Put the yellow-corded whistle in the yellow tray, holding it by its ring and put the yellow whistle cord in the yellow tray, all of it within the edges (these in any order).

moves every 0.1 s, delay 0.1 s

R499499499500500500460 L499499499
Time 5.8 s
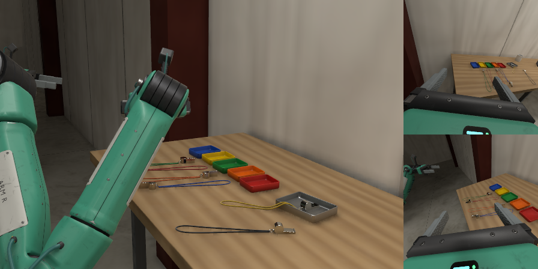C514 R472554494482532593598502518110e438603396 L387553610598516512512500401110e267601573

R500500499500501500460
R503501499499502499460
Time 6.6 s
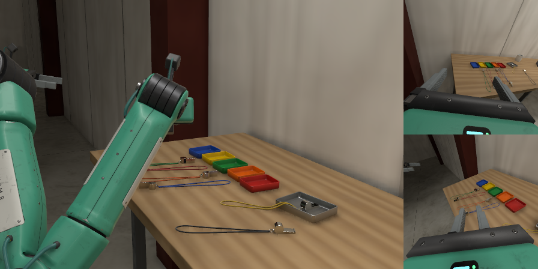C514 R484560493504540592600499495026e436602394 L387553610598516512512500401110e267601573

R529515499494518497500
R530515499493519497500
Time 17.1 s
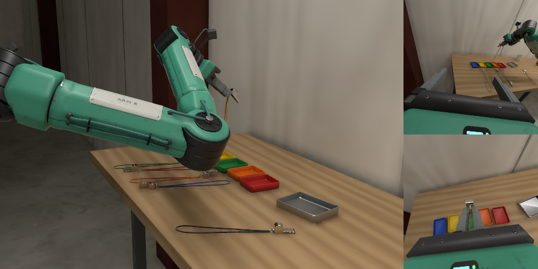C514 R520554562570566529539500408011e499562465 L387553610598516512512500401110e267601573

hold
hold
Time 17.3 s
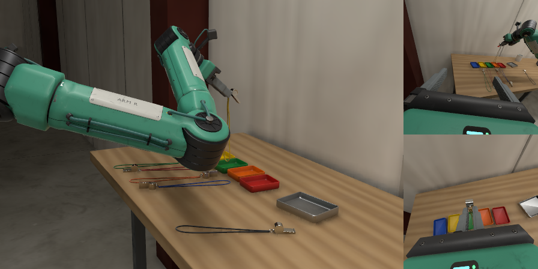C514 R520554562570566529539500408011e499562465 L387553610598516512512500401110e267601573

hold
hold
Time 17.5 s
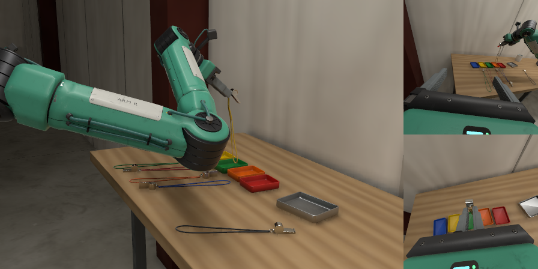C514 R520554562570566529539500408011e499562465 L387553610598516512512500401110e267601573

hold
hold
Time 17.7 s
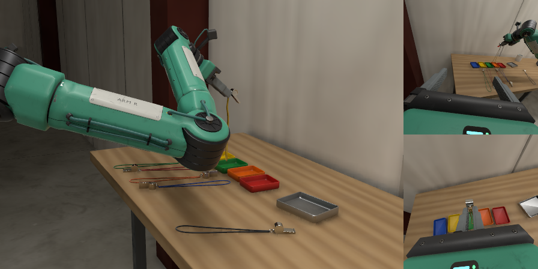C514 R520554562570566529539500408011e499562465 L387553610598516512512500401110e267601573

hold
hold
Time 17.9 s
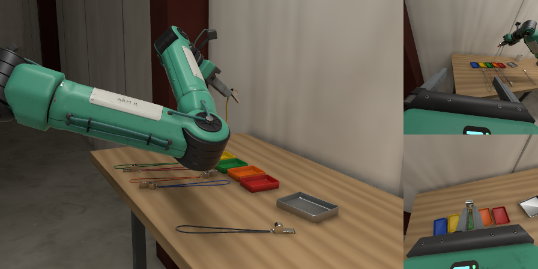C514 R520554562570566529539500408011e499562465 L387553610598516512512500401110e267601573

hold
R498498499
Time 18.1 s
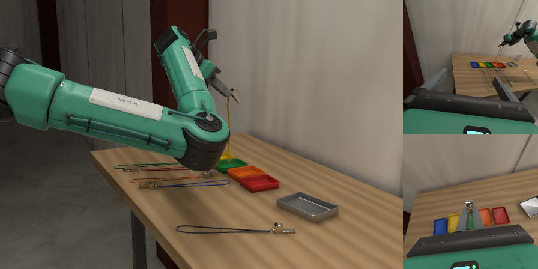C514 R520554562570566529539500408011e499562465 L387553610598516512512500401110e267601573

hold
hold
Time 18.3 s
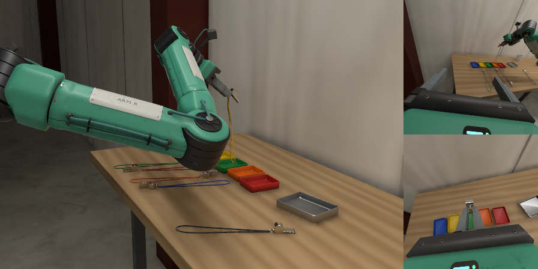C514 R520554562570566529539500408011e499562465 L387553610598516512512500401110e267601573

hold
hold
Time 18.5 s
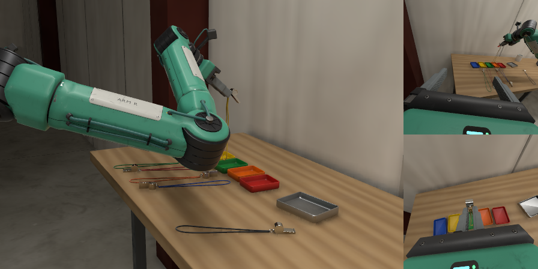C514 R519554562570566529539500408011e499562465 L387553610598516512512500401110e267601573

R499499499
hold
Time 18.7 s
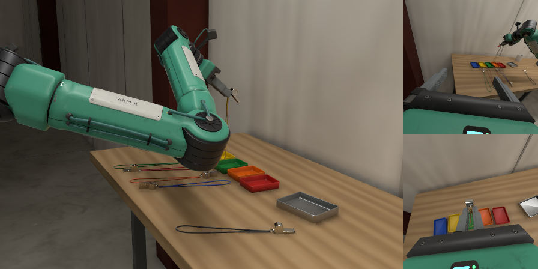C514 R520554562570566529539500408011e499562465 L387553610598516512512500401110e267601573

hold
hold
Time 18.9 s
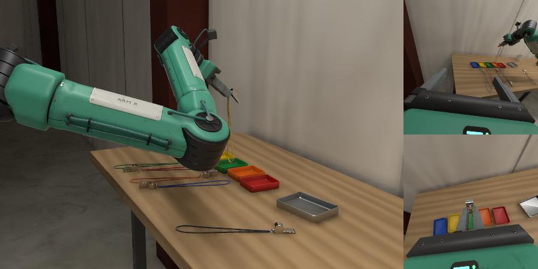C514 R520554561570566529539500408011e499562465 L387553610598516512512500401110e267601573

hold
hold
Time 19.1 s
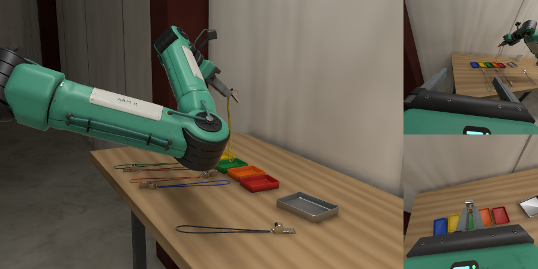C514 R520554561570566529539500408011e499562465 L387553610598516512512500401110e267601573

hold
hold
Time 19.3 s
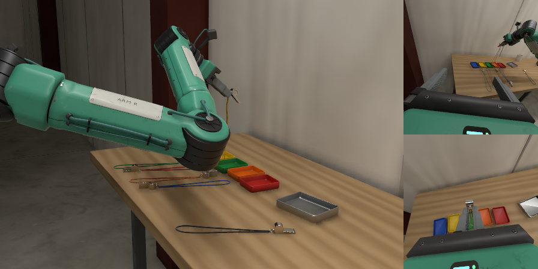C514 R520554561570566529539500408011e499562465 L387553610598516512512500401110e267601573

hold
hold
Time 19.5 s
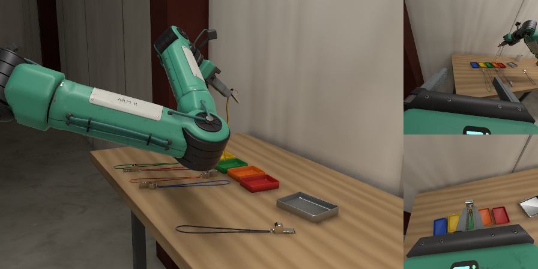C514 R520554561570566529539500408011e499562465 L387553610598516512512500401110e267601573

hold
hold
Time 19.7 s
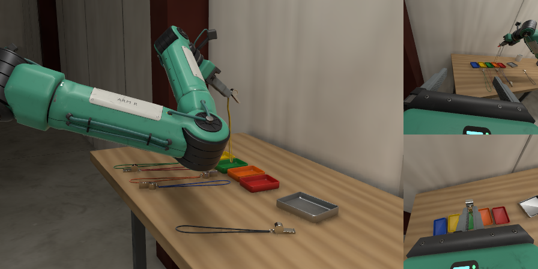C514 R520554561570566529539500408011e499562465 L387553610598516512512500401110e267601573

hold
hold
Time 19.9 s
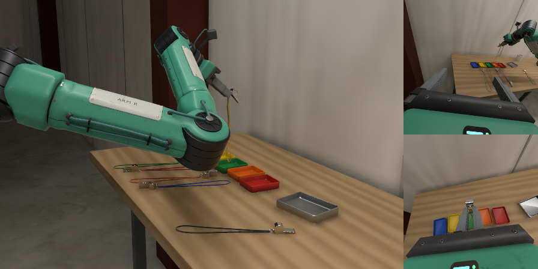C514 R520554561570566529539500408011e499562465 L387553610598516512512500401110e267601573

hold
hold
